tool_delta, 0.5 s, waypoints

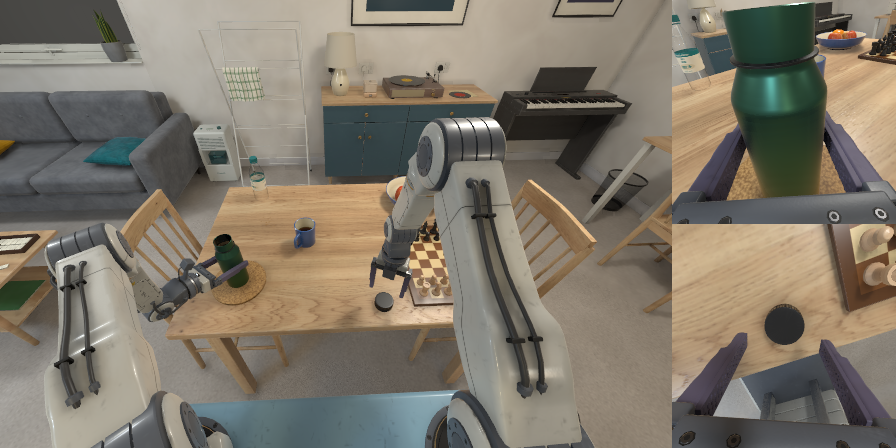R 151 676 459, 0 100 0, 92 0 -39, 80. L -321 660 560, 56 21 80, 82 0 -57, 69. Camera 763, 0 67 74, 100 0 0

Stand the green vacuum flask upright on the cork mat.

R500500500 L499500500500499501511
